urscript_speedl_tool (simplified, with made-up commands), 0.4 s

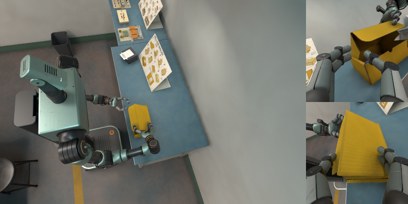R 15 1223 367, -36 54 76, 93 30 23, 99, tips 0 -58 147, 12 55 148, -12 61 147. L -106 1252 540, 93 -22 -29, -19 38 -91, 29, tips 0 25 145, 12 -21 147, -12 -20 146. Base. Camera 2167, 7 91 42, 100 -8 0

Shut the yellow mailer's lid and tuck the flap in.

right: speedl(in_tool([-0.007, 0.004, 0.006, -0.08, -0.01, -0.14]), a=5)
right: rq_move(102)
right: set_thumb([0.000, 0.013, -0.002])
right: set_index([0.000, -0.011, -0.003])
right: set_middle([0.000, -0.011, -0.004])
left: speedl(in_tool([0.042, -0.087, -0.078, -0.06, -0.25, -0.13]), a=5)
left: rq_move(202)
left: set_thumb([0.000, -0.003, 0.001])
left: set_index([0.000, 0.000, 0.000])
left: set_middle([0.000, 0.000, 0.000])
set_base([0.000, 0.000, 0.000])
